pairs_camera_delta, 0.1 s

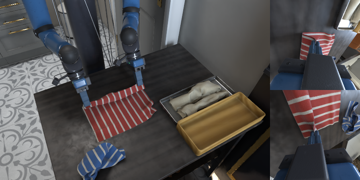R -213 57 914, 22 89 41, 41 30 -86, 3. L 20 -36 992, 21 89 41, 40 30 -86, 3. Base. Camera 790, -1 -65 -76

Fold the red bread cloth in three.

R: position x=+8 y=+19 z=-1 rotation rx=-0.4 ry=+0.1 rz=-0.1 grip=+2 | L: position x=+8 y=+19 z=-1 rotation rx=-0.4 ry=+0.2 rz=-0.1 grip=+2 | base forward=+0 left=+0 turn_left=+0.0
